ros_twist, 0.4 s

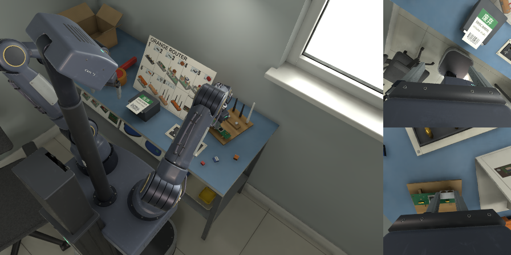R 579 -109 41, 0 -1 -100, 24 97 -1, 35. L 279 300 213, 0 0 -100, 41 -91 0, 110. Base. Camera -245 -464 1119, 53 31 -79, 59 -80 8

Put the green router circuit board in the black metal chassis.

right_twist: {linear: {x: -0.064, y: 0.039, z: 0.080}, angular: {x: 0.00, y: 0.00, z: 0.07}}
right_gripper: {position: 0.000}
left_twist: {linear: {x: 0.000, y: 0.000, z: 0.000}, angular: {x: 0.00, y: 0.00, z: 0.00}}
left_gripper: {position: 0.110}
cmd_vel: {linear: {x: 0.000, y: 0.000}, angular: {z: 0.000}}
